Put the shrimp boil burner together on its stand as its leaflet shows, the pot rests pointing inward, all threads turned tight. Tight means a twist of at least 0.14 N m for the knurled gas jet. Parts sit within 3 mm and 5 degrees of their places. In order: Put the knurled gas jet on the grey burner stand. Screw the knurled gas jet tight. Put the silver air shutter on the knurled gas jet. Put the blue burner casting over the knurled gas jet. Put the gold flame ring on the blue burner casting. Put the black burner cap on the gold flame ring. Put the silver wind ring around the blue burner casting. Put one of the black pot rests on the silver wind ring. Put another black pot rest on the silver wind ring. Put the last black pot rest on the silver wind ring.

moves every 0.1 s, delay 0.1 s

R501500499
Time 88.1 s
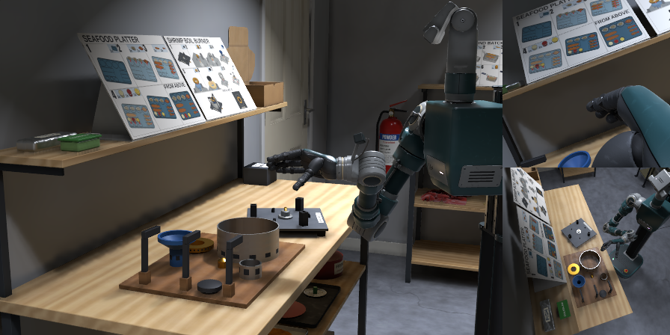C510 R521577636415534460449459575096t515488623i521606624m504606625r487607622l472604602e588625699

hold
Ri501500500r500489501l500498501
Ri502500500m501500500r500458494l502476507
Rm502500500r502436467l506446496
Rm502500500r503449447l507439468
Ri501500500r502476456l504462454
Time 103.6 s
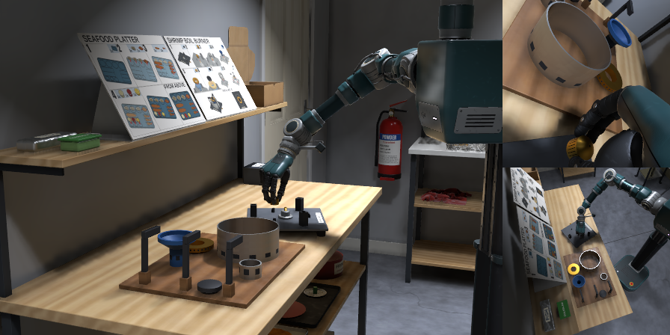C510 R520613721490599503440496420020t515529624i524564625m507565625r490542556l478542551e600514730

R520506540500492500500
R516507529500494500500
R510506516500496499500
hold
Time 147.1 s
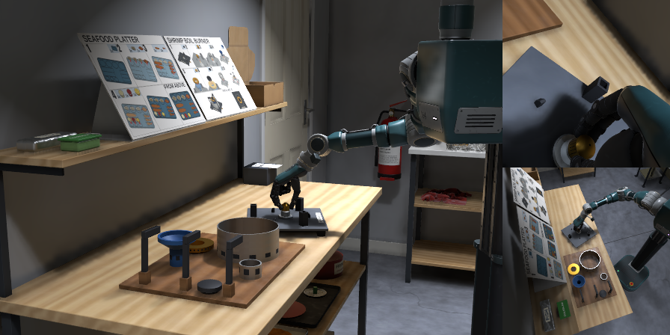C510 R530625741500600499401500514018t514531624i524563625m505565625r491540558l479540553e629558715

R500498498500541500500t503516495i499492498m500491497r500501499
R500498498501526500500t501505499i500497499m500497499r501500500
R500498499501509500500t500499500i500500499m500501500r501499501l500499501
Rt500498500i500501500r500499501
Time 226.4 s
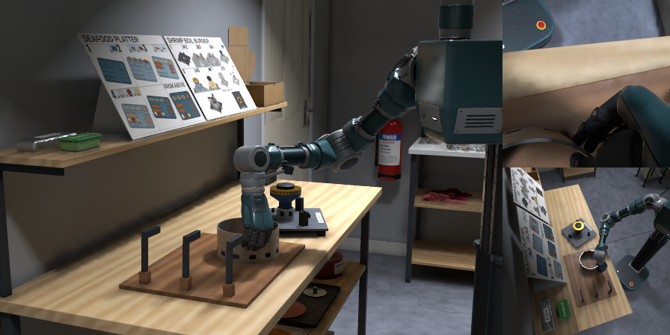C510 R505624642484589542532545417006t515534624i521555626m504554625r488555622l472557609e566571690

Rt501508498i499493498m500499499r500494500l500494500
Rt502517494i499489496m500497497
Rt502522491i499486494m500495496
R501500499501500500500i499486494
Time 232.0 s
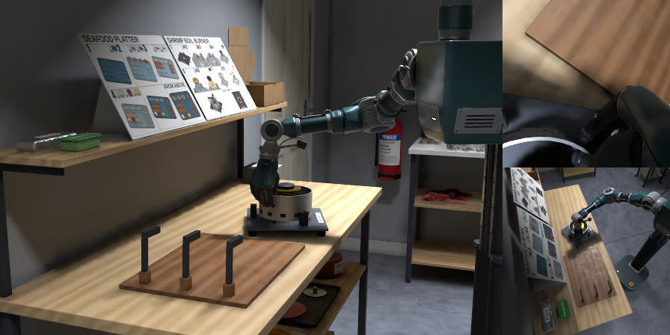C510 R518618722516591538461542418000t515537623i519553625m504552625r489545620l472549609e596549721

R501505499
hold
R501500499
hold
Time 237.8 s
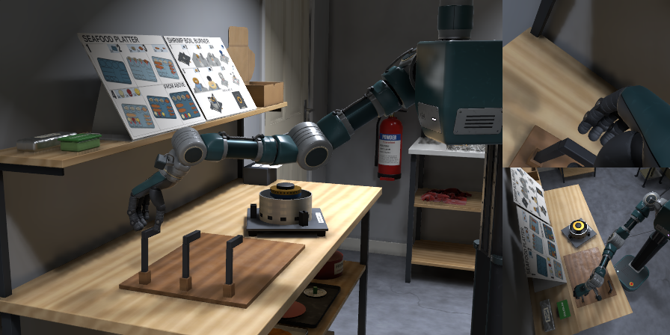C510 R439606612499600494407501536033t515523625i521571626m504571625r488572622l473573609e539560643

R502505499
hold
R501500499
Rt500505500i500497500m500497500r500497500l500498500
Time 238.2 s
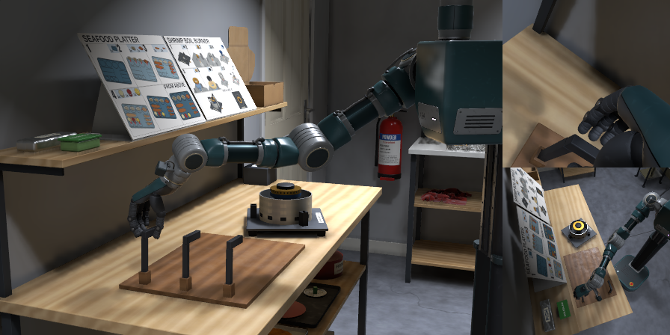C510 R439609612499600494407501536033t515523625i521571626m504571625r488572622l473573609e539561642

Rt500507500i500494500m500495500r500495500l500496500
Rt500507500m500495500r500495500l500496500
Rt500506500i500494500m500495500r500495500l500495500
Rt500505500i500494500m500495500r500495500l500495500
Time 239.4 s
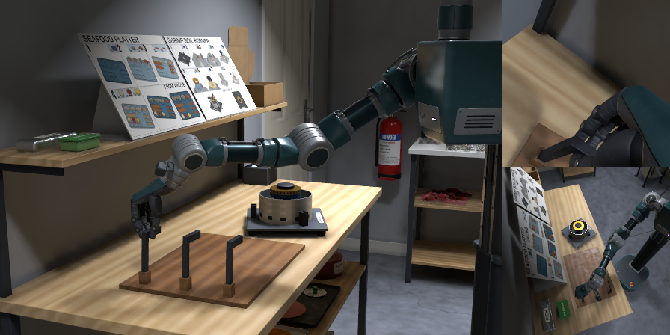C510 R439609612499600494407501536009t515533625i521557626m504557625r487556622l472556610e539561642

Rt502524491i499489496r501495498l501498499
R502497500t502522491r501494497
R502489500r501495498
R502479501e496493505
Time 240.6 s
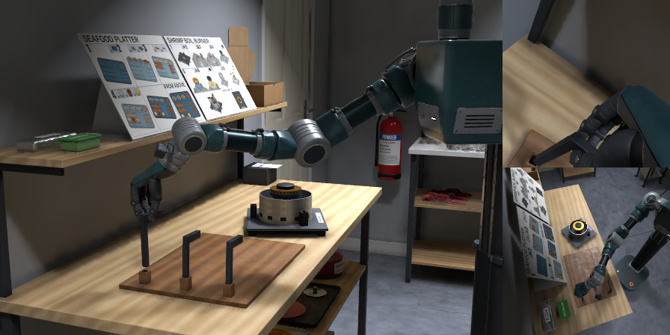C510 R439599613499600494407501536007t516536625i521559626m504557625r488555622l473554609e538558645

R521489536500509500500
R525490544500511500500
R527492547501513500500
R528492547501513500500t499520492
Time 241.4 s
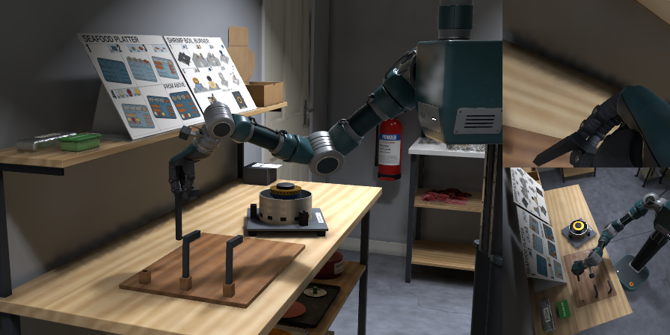C510 R458592648496600496423500564007t516536625i521559626m504557625r488555622l473553609e551570669

R527494548501513500500
R527494548501513500500
R527495548501513500500t498520492r501496498
R527495548501513500500
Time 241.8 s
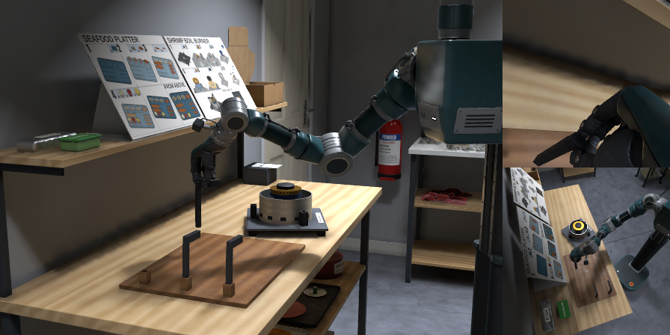C510 R469590670496600497436500577007t516536625i521559626m504557625r488555622l473553609e560572681

R527495548501513499500e520497526
R527495547501512499500e520495526
R527495547501512499500
R527495547501513500500
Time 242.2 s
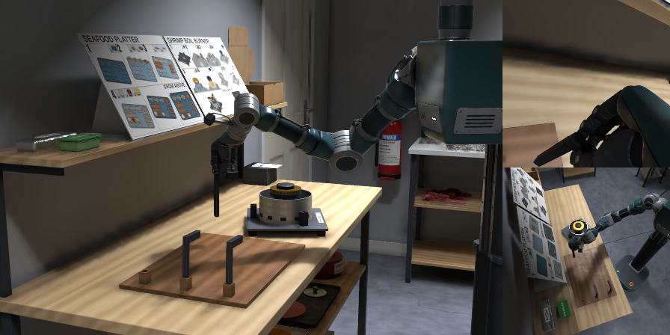C510 R481589692496600499452499588007t516536625i521559626m504557625r488555622l473553609e570572692

R527495548501513500500
R527496548501513500500
R526496547501513499500
R526497547501512499500e518491517
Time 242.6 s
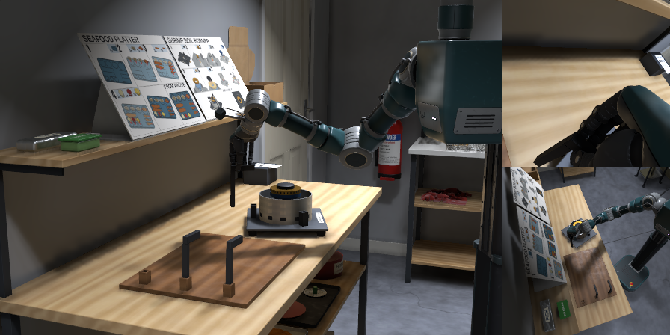C510 R492587713495600500470498595007t516536625i521559626m504557625r488555622l473553609e579570700

R526498547501512500500e519491517
R526499544501512500500e517493514
R521501534501510500500t497520493r500496498
R514502523501507499500
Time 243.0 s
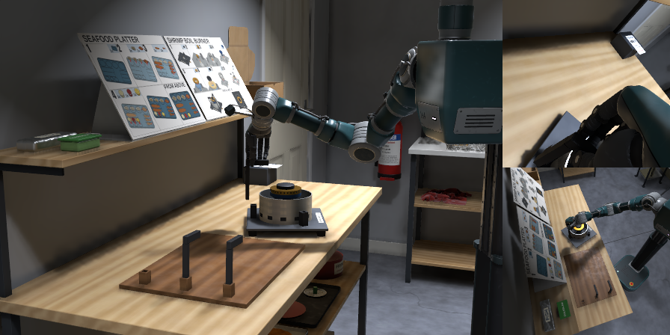C510 R503587734496600502488498599007t516536625i521559626m504557625r488555622l473553609e587567707

R507501511
R503499503
hold
hold
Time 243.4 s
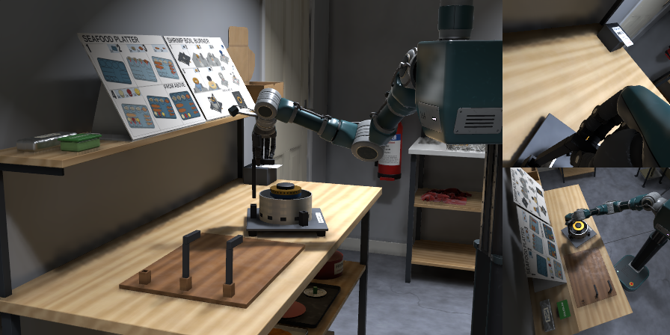C510 R506588741497600502494497600007t515536625i521558626m504557625r487555622l473554609e589566708

R501505499499498501500
R501511499499496502500
R501512498499497501500
R501508498
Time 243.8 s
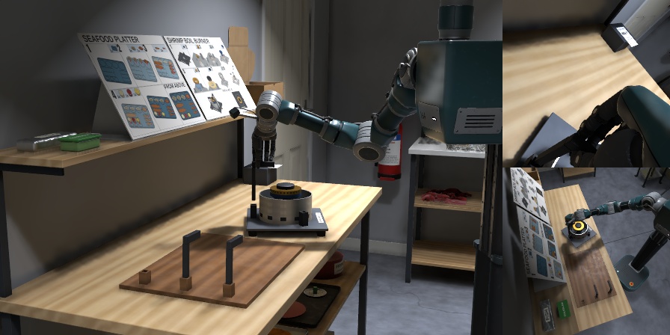C510 R506591741496600501491498600007t515536625i521558626m504557625r487555622l473554609e591567708

R501507499
R501506499
R501503499
Rt497520492m500497499
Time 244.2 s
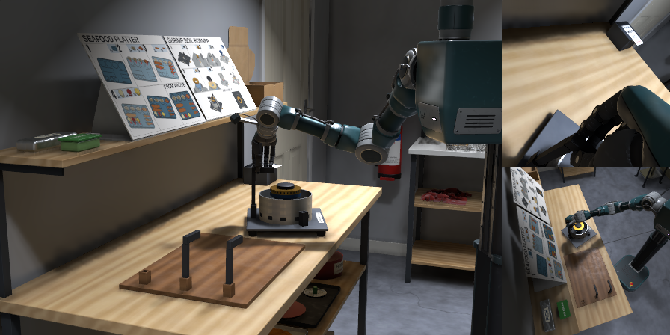C510 R506595741496600501490499600007t515536625i521558626m504557625r487555622l473554609e592569707

hold
hold
R501505499
R501511499
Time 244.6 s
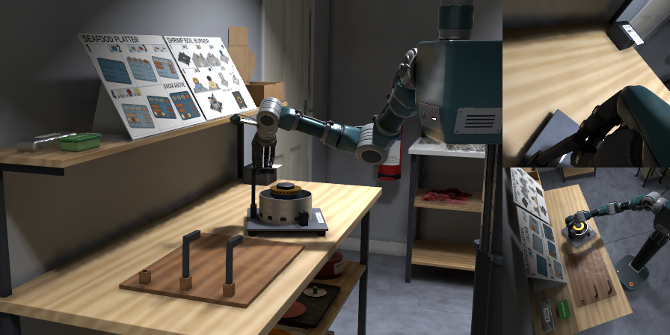C510 R506596741496600501490499600007t515536625i521558626m504557625r487555622l473554609e592569707

R501514499
R501513499
R501512499
R502511498
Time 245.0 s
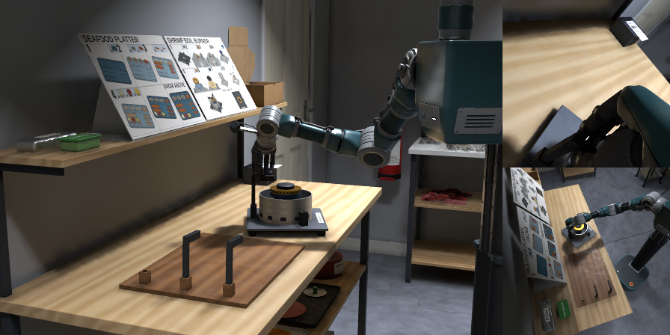C510 R506602741496600501490499600007t515536625i521558626m504557625r487555622l473554609e592571705

R501506498
R501501499
hold
hold
R501500499t498510497i500493498m500499500r500498499
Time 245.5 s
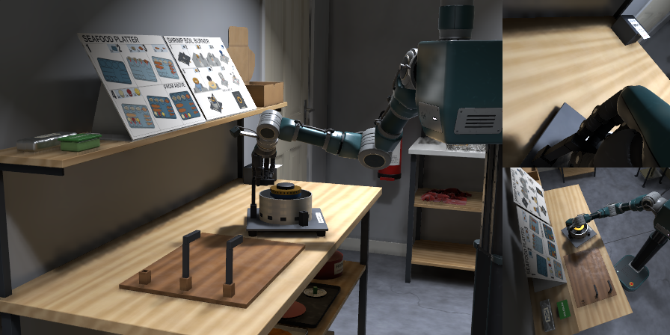C510 R506605741496600501490499600007t515536625i521558626m504557625r487555622l473554609e593572704

R501500499500499500500t500499500i500499500m500499500r500499500
Ri500501500m500501500r500501500l500501500
Rt500499500i500502500m500502500r500502500l500502500
Rt500499500i500502500m500503500r500503500l500503500
R501499499500499500500t500498500i500503500m500503500r500503500l500504500
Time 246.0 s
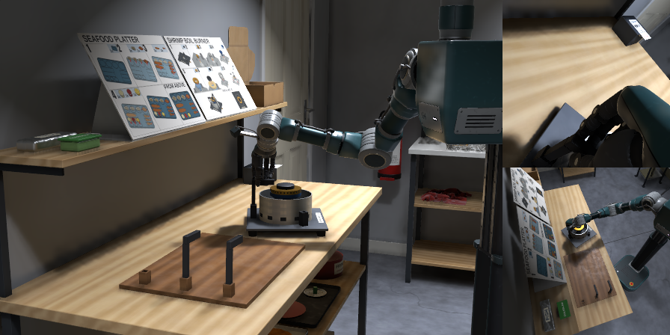C510 R506605741496600501489499599010t515534625i521560626m504558626r487556622l473554609e593572704

Rt500492499i500507499m500508500r500509500l500508500
Rt500489499i500511499m500512500r501509499l499512501
Rm500509500r500509500l500510501
Ri500505500r500508500l500510500
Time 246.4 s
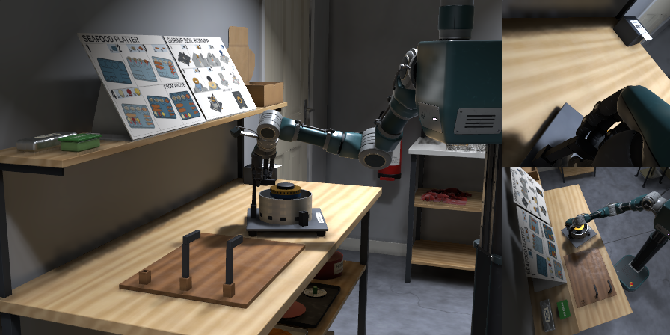C510 R506605741496600501489499599024t515527625i521567625m504566626r487564621l473563609e593572704

Rl500507500
R501497499
R502485498e499494505
R501474495e498491507
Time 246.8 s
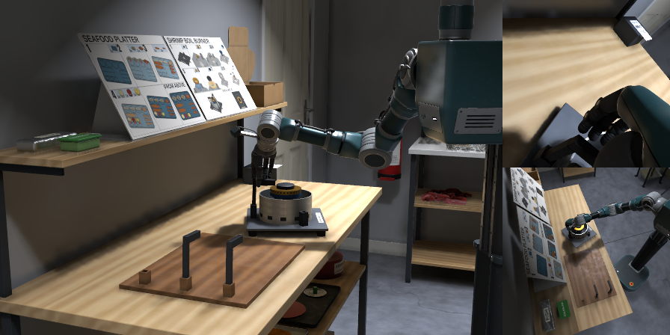C510 R506605741496600501489499599034t515522624i521572625m504571626r487572621l473573610e593571705

R495477478500495501500
R489486460500491500500
R486492449500489500500
R486494448500488500500
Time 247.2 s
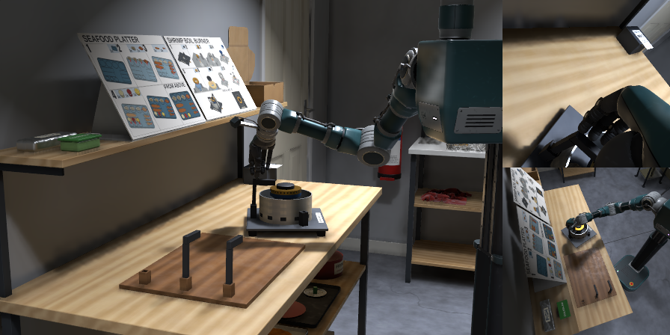C510 R504596732495600500482499598034t515522624i521572625m504571626r487572621l473574610e592570705

R486497448500488500500
R486498449500489500500e487505489
R486498448499489500500e485505489
R486498448499488500500
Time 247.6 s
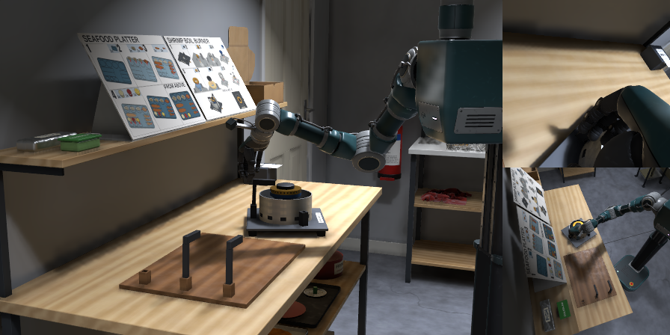C510 R497595709495600500465498594034t515522624i521572625m504571626r487572621l473574610e586573700

R486499448499488500500
R486499448499488500500
R486499448500488500500
R486499448500489501500
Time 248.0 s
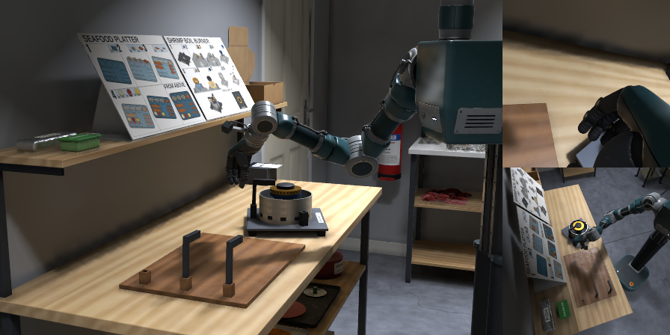C510 R490594687496600498449499586034t515522624i521572625m504571626r487572621l473574610e579576693

R486499448499489501500
R486500449499488500500e481501480
R486500449500488500500e481499480
R486500449500489500500e481500477
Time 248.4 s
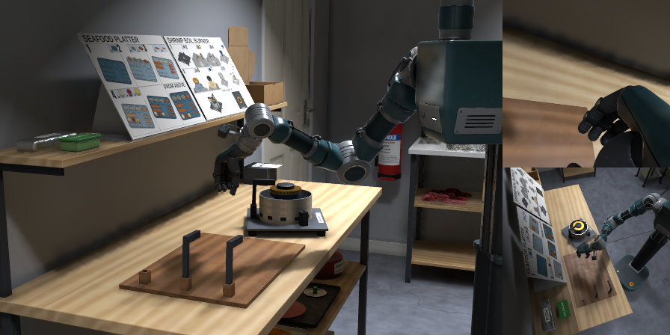C510 R484594664496600497435499576034t515522624i521572625m504571626r487572621l473574610e570578683

R486500448499488500500e481500475
R485501448499488500500e482499474
R486501448499489501500e482498473
R486501448500489501500
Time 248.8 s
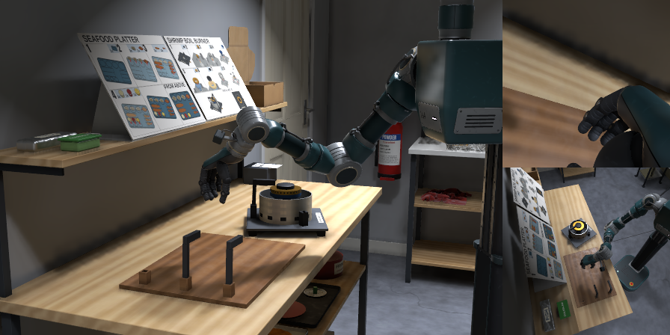C510 R477595642497600496423500563034t515522624i521572625m504571626r487572621l473574610e562578672

R486501448500488500500
R486501448499488500500
R486503449499489500500
R487504453500490501500
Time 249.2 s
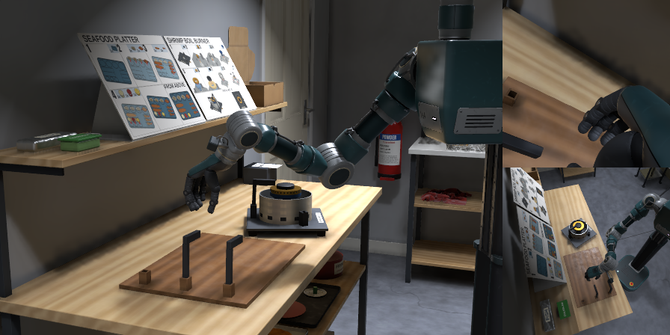C510 R470596620498600496413500549034t515522624i521572625m504571626r487572621l473574610e555576659

R490505463500491501500
R494505474499494501500
R497502487499497500500
hold
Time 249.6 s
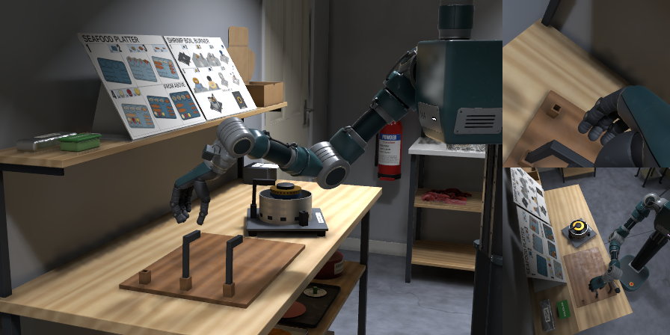C510 R466598603498600495407500537034t515522624i521572625m504571626r487572621l473574610e551574649

hold
R502500499
hold
hold
R500509500e500500503
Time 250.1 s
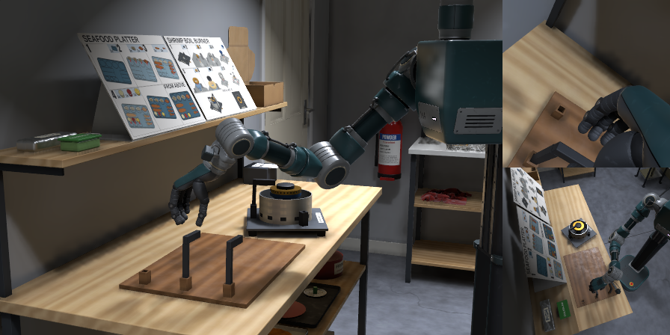C510 R465598602498600495407500536034t515522624i521572625m504571626r487572621l473574610e550574649

R500518500
R500519500
R500515499499500500500
R501513499
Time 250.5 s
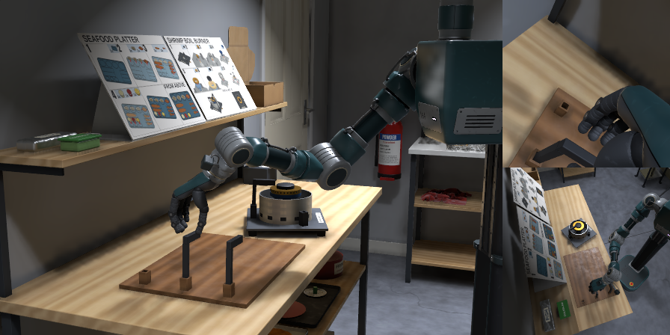C510 R465604603499600495407501536034t515522624i521572625m504571626r487572621l473574610e551575649

R501511499500500500500
R501506499
hold
hold
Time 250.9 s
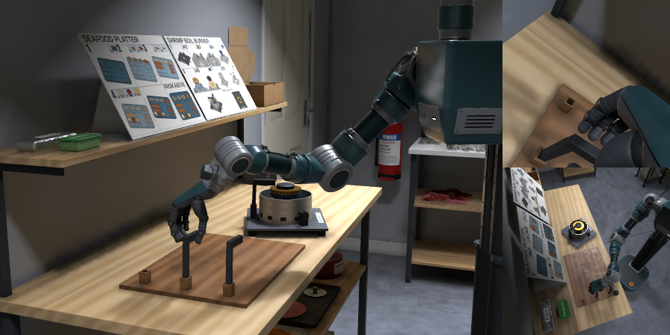C510 R465609602499600494407501536034t515522624i521572625m504571626r487572621l473574610e552576649

Rt500505500i500495500m500495500r500495500l500497500
hold
Rt500505500i500495500m500494500r500495500l500496500
Rt500504500i500495500m500494500r500495500l500495500
Rt500504500i500495500m500494500r500495500
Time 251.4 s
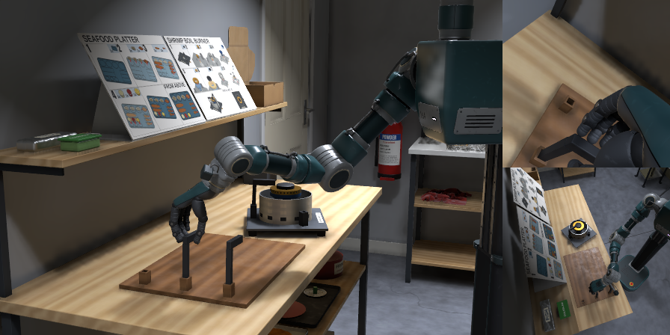C510 R465609602499600494407501536025t515526624i521567625m504566626r487567621l473571610e553576649

Ri500495500m500494500r500495500l500495500
Rt500504500i500494500m500494500r500495500l500494500
Ri500494500m500494500r500495500l500494500
Rt499504500i500494500m500494500r500495500l500494499
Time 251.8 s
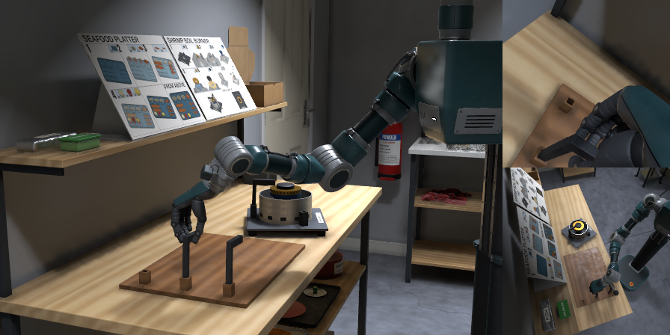C510 R465609603499600494407501536014t516531624i521561626m504559626r487561622l473565610e552576649

Rt499502500i500494500m500499499r500495500l500494499
Rt500499500i500494500r500495500l500494500
Rt500506499i500497499m500497499r500492500l500492500
Rt501514496i500494497m500494498r500498499
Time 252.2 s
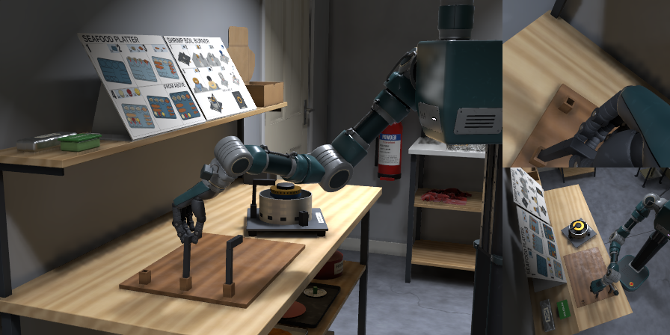C510 R465609603499600494407501536010t515531625i521555626m504556625r487555622l473557609e552576649

Rt502522493i499492496m500493498r501497499
Rt502523492i499491496r501496498
Ri499490496m500493497r501497499
R501494500
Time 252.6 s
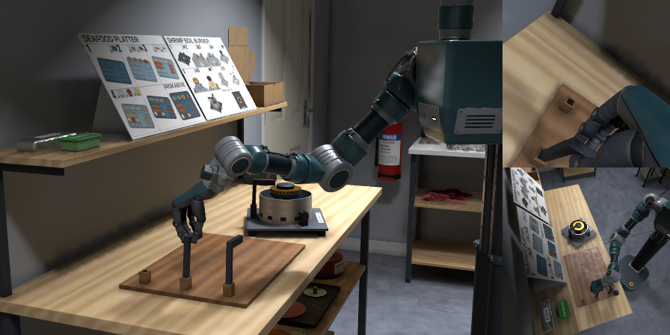C510 R465609602499600494407501536007t515532625i521554625m504554625r487554622l472552609e552576649

R502485501m501493497
R501476501
R502473501
R502480500
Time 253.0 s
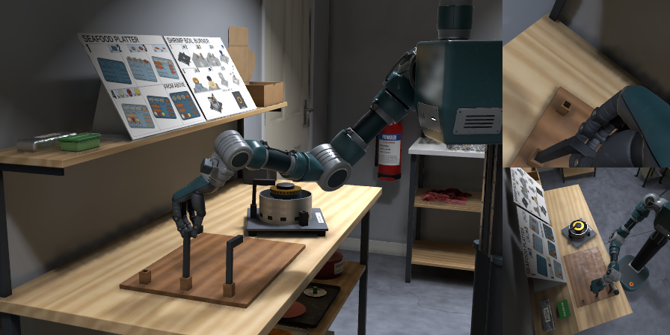C510 R465604603499600494407501536007t516533624i521555626m504554626r488553622l473551609e552575650

R501489499
hold
hold
hold
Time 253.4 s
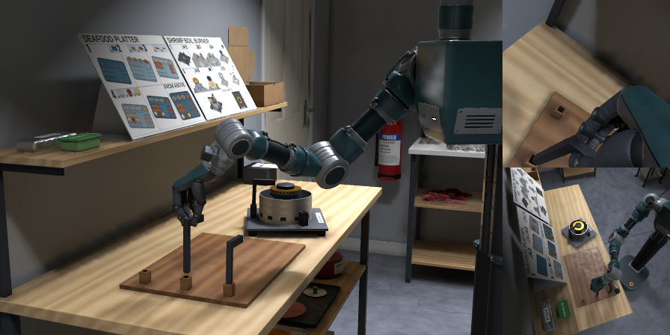C510 R465599603499600494407501536007t516533624i521555626m504554626r488553622l473551609e550574650

R508495509500498500500
R516491521501495500500
R523489533501493500500e514506538
R527490540500491500500t499521493e519505546
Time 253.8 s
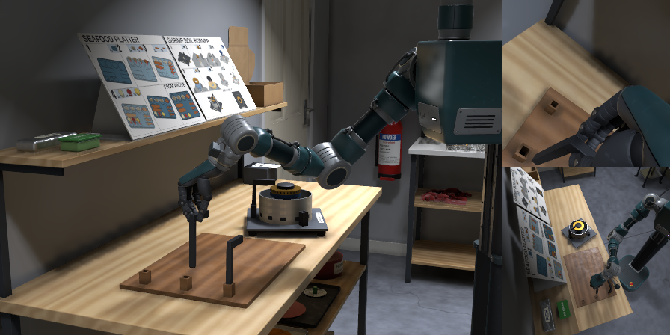C510 R469596609499600495405501532007t516533624i521555626m504554626r488553622l473551609e552575654

R529492543501490500500
R530492543501490500500
R530493543501490500500
R530493544501490499500
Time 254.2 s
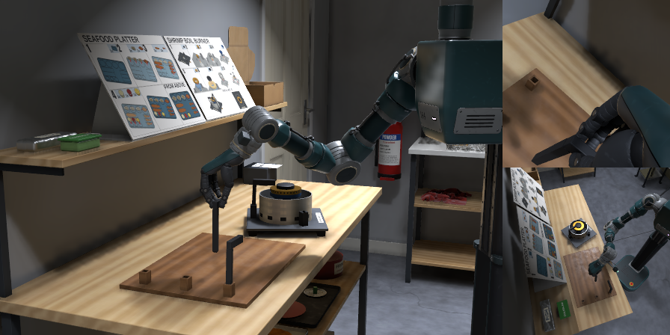C510 R481593629499600495402500518006t516533625i521555626m504554626r488553622l473551609e562577675

R530494544501490499500
R530494544501490500500
R530495543501490500500
R530495543501490500500
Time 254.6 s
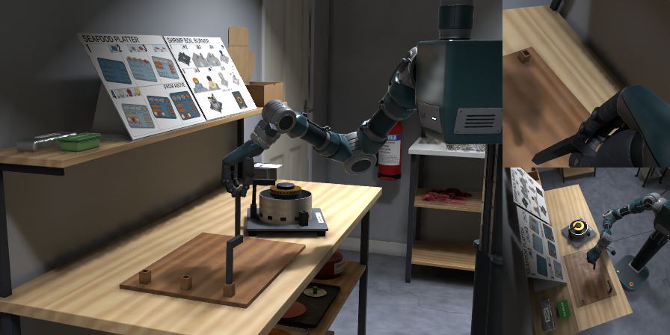C510 R494591649500600496400500503006t516533625i521555626m504554626r488553622l473551609e577573695

R530495543500490499500
R530495543500490499500e545461543
R529495543501490500500
R529494542501490500500e547468524
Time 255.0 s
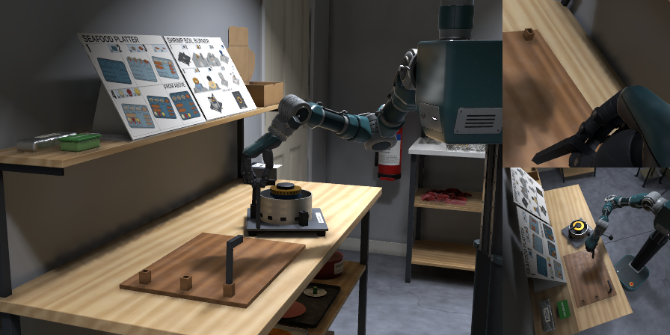C510 R507590668501600497401500488006t516533625i521555626m504554626r488553622l473551609e596561714

R529494542501490500500e548487508
R529496544501491500500e546497500
R529497545501491500500
R529497545501490500500
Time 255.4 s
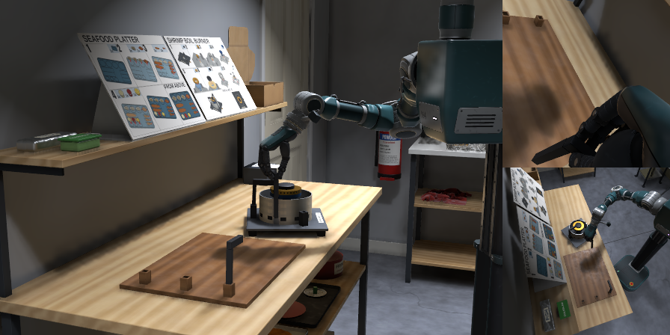C510 R519588688500600498404500474006t516533625i521555626m504554626r488553622l473551609e617552720

R529497545501490500500
R529498545501490500500
R529499544501491499500
R528501541501491499500t498520492i499488495m500492496
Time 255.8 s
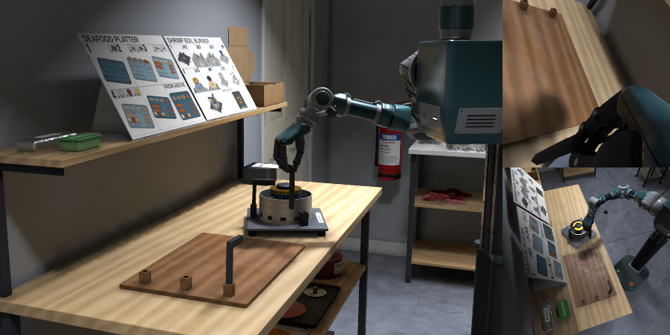C510 R531587707500600498409499459006t516533625i521555626m504554626r488553622l473551609e631553717

R523503533501493500500
R516504523501495500500
R508503510
R502501502
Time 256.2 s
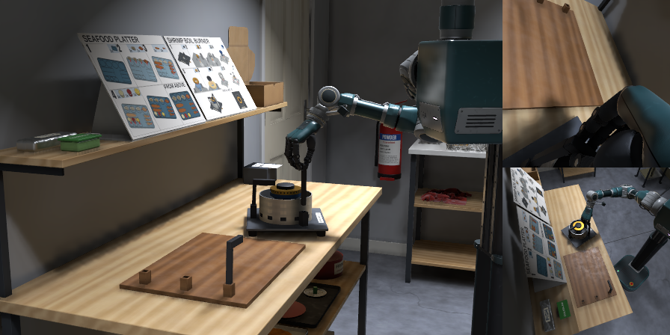C510 R540588720499600499413499451006t516533624i520555626m503554626r488553622l473551609e636555714

hold
hold
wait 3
R500499499
hold
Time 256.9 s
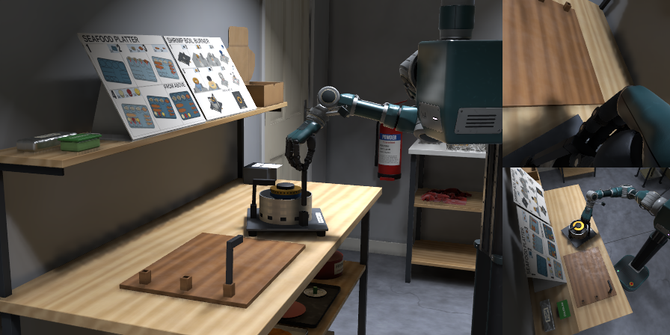C510 R540588721500600499413500451006t516533624i520555626m503554626r488553622l473551609e636555714

R500499499
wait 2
R501502499500497500500
R501505500500494500500
R500506500500493501500
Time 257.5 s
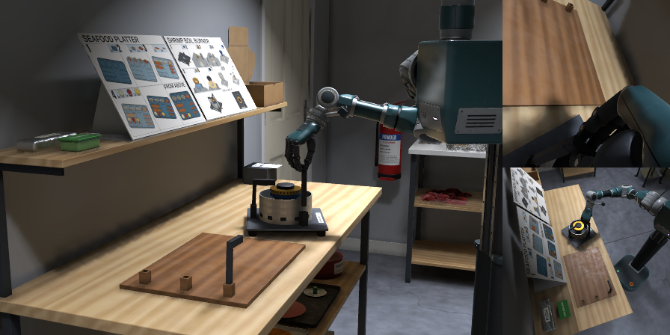C510 R540590721500600499414500448006t516533624i520555626m503554626r488553622l473551609e636555714

R500505500500494501500
R501503499500496500500t497520493m501491495r500499499
hold
hold
